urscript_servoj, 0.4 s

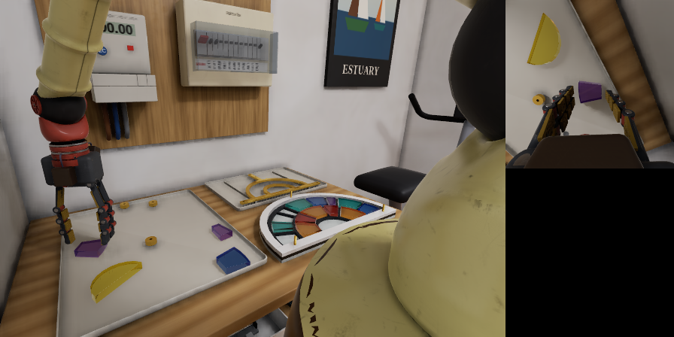R joints -5 35 31 72 0 42 -128, 690 57 51, -1 -1 -100, 73 68 -1, 66. Torso joints 292. Base. Camera 92 251 361, 57 -76 -30, -80 -60 0
servoj([-0.0854, 0.6191, 0.5473, 1.2510, -0.0046, 0.7248, -2.2362])
rq_move(127)
set_torso([0.292])
set_base([0.000, 0.000, 0.0000])

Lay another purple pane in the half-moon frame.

servoj([-0.0859, 0.6201, 0.5489, 1.2500, 0.0035, 0.7181, -2.2586])
set_base([0.000, 0.000, 0.0002])
